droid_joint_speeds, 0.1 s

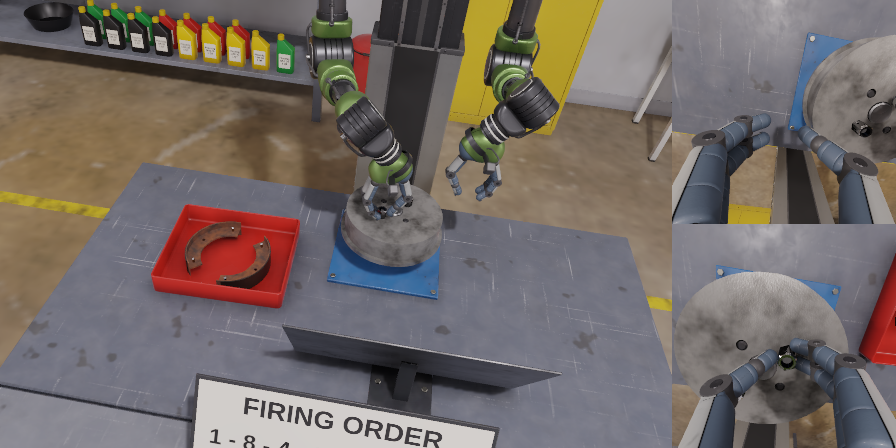R joints -18 2 100 41 -96 101, 442 -25 1004, 0 1 -100, 24 -97 -1, 15, tips 0 -16 146, 12 15 147, -12 17 147. L joints 0 -10 122 41 -104 107, 390 152 1054, -1 0 -100, 7 -100 0, 30, tips 0 24 146, 12 -23 147, -12 -23 147. Torso joints 821. Base. Camera 1408 -45 1821, -74 -6 -67, -15 99 7

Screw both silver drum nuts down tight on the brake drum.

[0.00, 0.01, -0.01, 0.00, 0.00, 0.00, 0.94, 0.000, 0.012, 0.000, 0.000, -0.012, 0.000, 0.000, 0.000, 0.000, 0.00, 0.00, -0.01, 0.00, 0.00, 0.00, 0.76, 0.000, 0.000, 0.000, 0.000, 0.000, 0.000, 0.000, 0.000, 0.000, 0.000, 0.000, 0.000, 0.00]
